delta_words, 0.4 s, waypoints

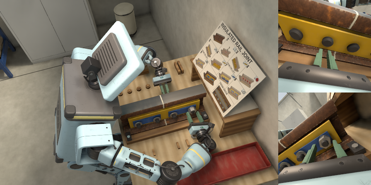R 166 1217 740, -22 2 97, 91 36 20, 53. L 24 1222 894, 21 42 -88, -97 -1 -24, 16. Base. Camera 1316, -9 79 60, 99 12 0

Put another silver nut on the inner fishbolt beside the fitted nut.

R right 7 up 61 near 99 tipnear 23 cw 4 tipright 6 L right 0 tipaway 0
